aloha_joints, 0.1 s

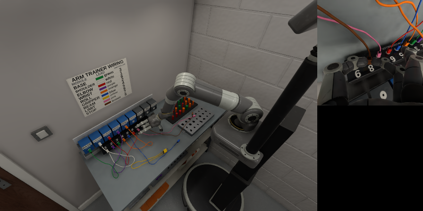R joints -44 62 -24 109 -25 -41 4, 639 292 85, 50 38 -78, -2 90 43, 6, tips 0 -18 156, 30 94 176, 0 12 160, -30 94 176. Torso joints 965. Base. Camera -53 759 1084, 56 -49 -67, -68 -74 -2
[-0.773, 1.078, -0.425, 1.896, -0.444, -0.713, 0.076, 0.04, 0.000, -0.018, 0.156, 0.030, 0.094, 0.176, 0.000, 0.012, 0.160, -0.030, 0.094, 0.176, 0.965, 0.000, 0.000, 0.000]

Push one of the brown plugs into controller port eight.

[-0.772, 1.102, -0.421, 1.861, -0.440, -0.695, 0.075, 0.00, 0.000, -0.003, 0.147, 0.030, 0.094, 0.177, 0.000, -0.015, 0.141, -0.030, 0.094, 0.176, 0.965, 0.000, 0.000, 0.000]
